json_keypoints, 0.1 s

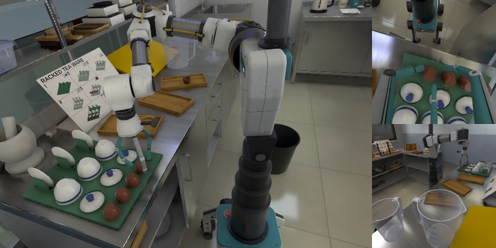R 412 83 904, -3 4 -100, 46 89 3, 60, tips 0 -37 200, 31 18 200, -31 18 200. Base. Camera 147 618 1475, 13 -80 -59, -99 -10 -9
{"arm": {"points": [415.5, 77.5, 1023.8, 393.7, 47.4, 903.0, 430.3, 118.2, 905.0], "thumb": [0.0, -36.8, 199.5], "index": [31.2, 18.0, 199.7], "middle": [-31.2, 18.1, 199.6]}, "base": [0.0, 0.0, 0.000]}

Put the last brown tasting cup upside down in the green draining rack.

{"arm": {"points": [423.8, 37.6, 1061.5, 389.8, 8.7, 942.6, 433.6, 79.1, 941.8], "thumb": [0.0, -37.6, 199.6], "index": [32.8, 19.2, 199.7], "middle": [-32.9, 18.5, 199.7]}}
